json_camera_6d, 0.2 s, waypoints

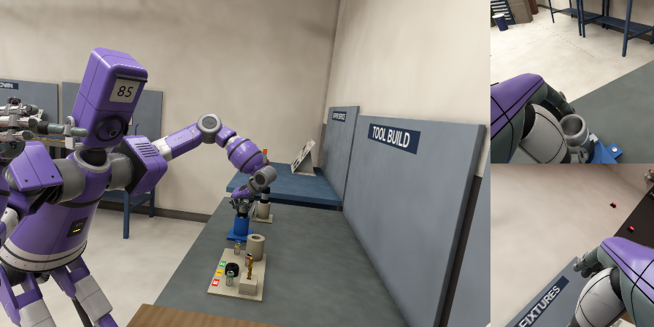R -278 -57 470, 100 1 -6, -6 -11 -99, 96, tips 15 -12 123, 21 106 124, 4 106 125, -13 107 122. L -7 185 1335, 5 83 56, 93 16 -32, 27, tips 16 -28 124, 22 -70 125, 5 -69 125, -10 -43 55. Base. Camera 550, 10 -98 -18
{"right": {"position": [-0.278, -0.057, 0.470], "rotation": [0.019, -0.994, 0.106, -0.062, -0.107, -0.992], "gripper": 0.096, "thumb": [0.015, -0.012, 0.123], "index": [0.021, 0.106, 0.124], "middle": [0.004, 0.106, 0.125], "ring": [-0.013, 0.107, 0.122]}, "left": {"position": [-0.007, 0.185, 1.335], "rotation": [0.354, -0.537, 0.766, 0.934, 0.156, -0.322], "gripper": 0.027, "thumb": [0.016, -0.028, 0.124], "index": [0.022, -0.070, 0.125], "middle": [0.005, -0.069, 0.125], "ring": [-0.010, -0.043, 0.055]}, "base": [0.000, 0.000, 0.000]}

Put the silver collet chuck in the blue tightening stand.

{"right": {"position": [-0.278, -0.057, 0.470], "rotation": [0.018, -0.994, 0.106, -0.062, -0.107, -0.992], "gripper": 0.096, "thumb": [0.015, -0.012, 0.123], "index": [0.021, 0.106, 0.124], "middle": [0.004, 0.106, 0.125], "ring": [-0.013, 0.107, 0.122]}, "left": {"position": [-0.008, 0.186, 1.334], "rotation": [0.353, -0.537, 0.766, 0.934, 0.154, -0.322], "gripper": 0.012, "thumb": [0.022, -0.070, 0.103], "index": [0.020, -0.045, 0.116], "middle": [0.005, -0.049, 0.117], "ring": [-0.010, -0.042, 0.056]}, "base": [0.000, 0.000, 0.000]}
